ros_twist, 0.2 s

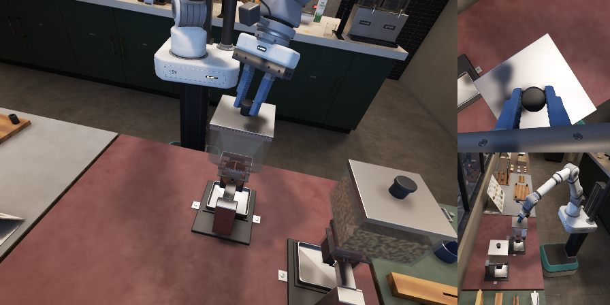R 647 227 347, 26 -19 -95, -58 -81 0, 29. Camera 1063 185 577, -75 4 -66, -6 99 12

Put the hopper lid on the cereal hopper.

twist: {linear: {x: 0.000, y: 0.002, z: -0.025}, angular: {x: 0.00, y: 0.00, z: 0.00}}
gripper: {position: 0.000}
